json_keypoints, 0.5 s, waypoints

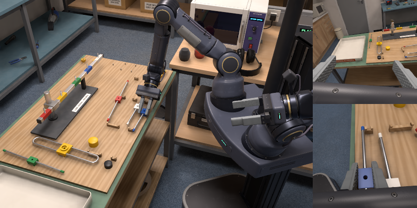R 423 -266 37, 47 64 -62, 81 -59 0, 25. L 295 256 421, 84 -44 -31, -52 -81 -27, 110. Base. Camera 709 816 972, -24 -75 -62, -95 30 1
{"right": {"points": [367.5, -342.3, 110.7, 405.4, -252.9, 36.8, 441.6, -279.3, 36.9]}, "left": {"points": [193.4, 308.4, 458.5, 260.8, 202.9, 404.1, 328.4, 308.4, 438.6]}, "base": [0.0, 0.0, 0.000]}

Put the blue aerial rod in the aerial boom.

{"right": {"points": [373.7, -356.2, 186.3, 430.7, -280.4, 112.1, 445.3, -294.0, 112.1]}, "left": {"points": [193.7, 308.2, 458.5, 261.1, 202.7, 404.1, 328.7, 308.2, 438.7]}, "base": [0.0, 0.1, 0.001]}
